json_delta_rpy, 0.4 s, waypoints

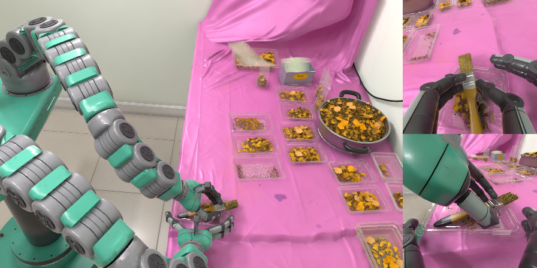R 728 -286 26, 12 91 -39, 99 -11 5, 126, tips 0 -95 132, 12 93 134, -12 94 133. L 776 -252 30, 71 15 -69, 3 -98 -19, 19, tips 0 20 146, 12 -14 145, -12 -19 147. Camera 708 -868 932, 1 72 -69, 100 3 5

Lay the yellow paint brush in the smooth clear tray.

{"right": {"position": {"x": 0.0, "y": 0.0, "z": -0.2}, "rotation": {"roll": 0.2, "pitch": -0.1, "yaw": 0.3}, "thumb": {"thumb_x": 0.0, "thumb_y": 2.4, "thumb_z": 1.6}, "index": {"index_x": 0.0, "index_y": -0.4, "index_z": 0.5}, "middle": {"middle_x": 0.0, "middle_y": -2.0, "middle_z": 1.6}}, "left": {"position": {"x": 0.1, "y": -0.2, "z": 0.7}, "rotation": {"roll": 0.0, "pitch": 0.0, "yaw": 0.4}, "grip": 0.22, "thumb": {"thumb_x": 0.0, "thumb_y": 5.4, "thumb_z": 0.0}, "index": {"index_x": 0.0, "index_y": -6.9, "index_z": 0.5}, "middle": {"middle_x": 0.0, "middle_y": -5.2, "middle_z": 0.0}}}
